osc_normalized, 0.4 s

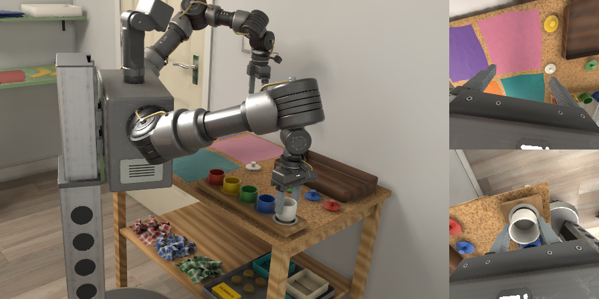R 438 -299 68, 0 0 -100, -92 -40 0, 55. L 554 261 244, 0 0 -100, 0 -100 0, 110. Base. Camera -124 -1337 687, 31 88 -36, 95 -31 6

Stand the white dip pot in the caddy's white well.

[0.001, 0.009, -0.046, 0.000, 0.000, 0.000, 0.07, 0.000, 0.000, 0.000, 0.000, 0.000, 0.000, -1.00, 0.000, 0.000, 0.000]
